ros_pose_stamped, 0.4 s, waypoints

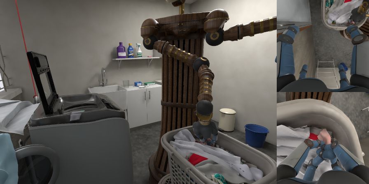R 422 192 819, -42 8 -91, 35 94 -7, 6, tips 0 -5 175, -16 0 150, 0 20 182, 25 0 113. L 590 524 1310, 0 0 -100, 0 -100 0, 195, tips 0 110 179, 110 0 179, 0 -110 179, -110 0 179. Camera 1308 103 1328, -91 -35 -22, -35 94 -4
right_pose: {position: {x: 0.4223, y: 0.1915, z: 0.8185}, orientation: {x: -0.180, y: -0.959, z: -0.003, w: 0.217}}
right_gripper: {position: 0.0058}
right_thumb: {thumb_x: 0.0000, thumb_y: -0.0049, thumb_z: 0.1745}
right_index: {index_x: -0.0157, index_y: 0.0000, index_z: 0.1497}
right_middle: {middle_x: -0.0002, middle_y: 0.0205, middle_z: 0.1817}
right_ring: {ring_x: 0.0249, ring_y: 0.0000, ring_z: 0.1128}
left_pose: {position: {x: 0.5899, y: 0.5235, z: 1.3098}, orientation: {x: 1.000, y: 0.000, z: -0.001, w: 0.001}}
left_gripper: {position: 0.1954}
left_thumb: {thumb_x: 0.0000, thumb_y: 0.1098, thumb_z: 0.1788}
left_index: {index_x: 0.1098, index_y: 0.0000, index_z: 0.1788}
left_middle: {middle_x: 0.0000, middle_y: -0.1097, middle_z: 0.1789}
left_ring: {ring_x: -0.1098, ring_y: 0.0000, ring_z: 0.1788}

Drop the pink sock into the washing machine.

right_pose: {position: {x: 0.4472, y: 0.1858, z: 0.8659}, orientation: {x: -0.180, y: -0.960, z: -0.003, w: 0.215}}
right_gripper: {position: 0.0000}
right_thumb: {thumb_x: 0.0000, thumb_y: -0.0002, thumb_z: 0.1714}
right_index: {index_x: -0.0190, index_y: 0.0000, index_z: 0.1465}
right_middle: {middle_x: -0.0002, middle_y: 0.0093, middle_z: 0.1761}
right_ring: {ring_x: 0.0254, ring_y: 0.0000, ring_z: 0.1133}
left_pose: {position: {x: 0.5899, y: 0.5235, z: 1.3098}, orientation: {x: 1.000, y: 0.000, z: 0.000, w: 0.000}}
